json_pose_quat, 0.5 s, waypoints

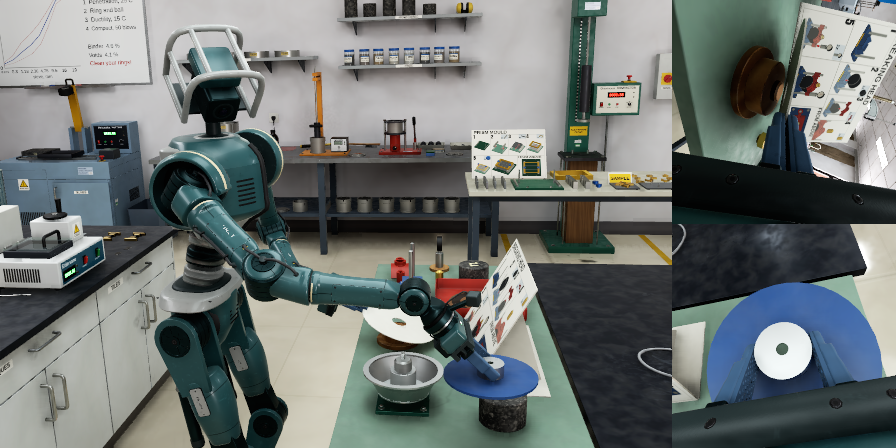R 728 -358 943, 70 9 -71, 13 -99 0, 53. L 379 143 853, 94 -6 -34, 34 -3 94, 1. Base. Camera 721 -1628 1564, -22 94 -25, 98 22 -3
{"right": {"position": [0.728, -0.358, 0.943], "rotation": [0.027, -0.922, -0.058, -0.383], "gripper": 0.053}, "left": {"position": [0.379, 0.143, 0.853], "rotation": [0.416, 0.600, 0.558, 0.394], "gripper": 0.001}, "base": [0.000, 0.000, 0.000]}

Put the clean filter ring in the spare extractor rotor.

{"right": {"position": [0.727, -0.357, 0.945], "rotation": [0.027, -0.921, -0.058, -0.384], "gripper": 0.043}, "left": {"position": [0.395, 0.074, 0.913], "rotation": [0.505, 0.589, 0.478, 0.411], "gripper": 0.000}}
